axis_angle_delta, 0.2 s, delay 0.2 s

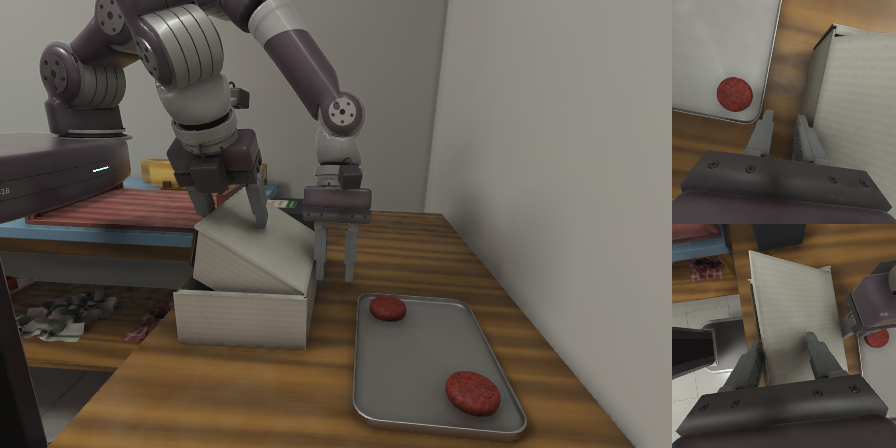R 400 -14 133, 6 44 -89, 100 4 8, 60. L 539 -1 53, 1 -27 -96, -100 -2 0, 31. Base. Camera 567 -494 284, -5 95 -30, 100 7 4

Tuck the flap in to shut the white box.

right position: -0.4 0.1 -1.9; rotation: 0.04 -1.00 -0.04 9.6; gripper: 6.0
left position: -0.1 0.0 -0.1; rotation: 0.18 0.97 0.18 0.1; gripper: 3.1
base: 0.0 0.0 0.0
